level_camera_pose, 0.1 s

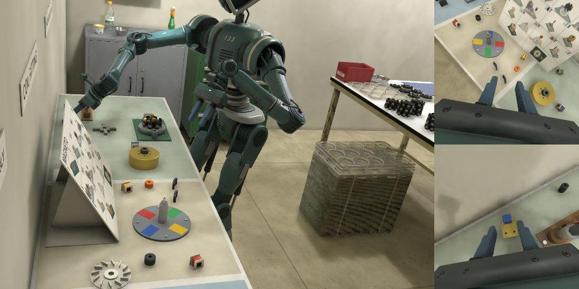R -503 735 1710, -68 73 3, 4 -1 100, 42. L 8 556 1354, -39 78 -49, -78 -1 62, 36. Base. Camera 1649, 6 42 90, 99 -14 0
R374684678432573503504499600042 L502639588461578451422499562036 B500500500

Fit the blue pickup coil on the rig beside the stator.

R370688678
